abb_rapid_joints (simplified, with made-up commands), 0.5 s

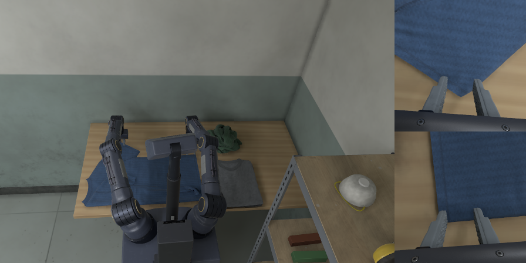R joints -1 75 2 35 -20 88 9, 616 -174 37, -30 0 -95, 0 100 0, 38. L joints 9 72 9 33 -30 68 2, 710 273 45, 12 0 -99, 0 100 0, 37. Torso joints 517. Base. Camera -777 85 1603, 70 -14 -70, -13 -99 8
T_ROB_R: MoveAbsJ [-1.4,75.3,1.7,35.3,-20.2,88.4,8.8], v10, fine, tool0;
T_ROB_R: g_MoveTo 38.3;
T_ROB_L: MoveAbsJ [8.6,72.1,8.9,32.8,-29.8,67.8,1.9], v10, fine, tool0;
T_ROB_L: g_MoveTo 36.9;
Set_torso [517.1];
Set_base [0.0,0.0,0.0];

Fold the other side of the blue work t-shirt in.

T_ROB_R: MoveAbsJ [-1.1,76.5,1.6,34.4,-20.2,88.1,8.6], v20, fine, tool0;
T_ROB_L: MoveAbsJ [8.3,78.8,9.0,22.1,-29.6,70.6,-0.7], v100, fine, tool0;
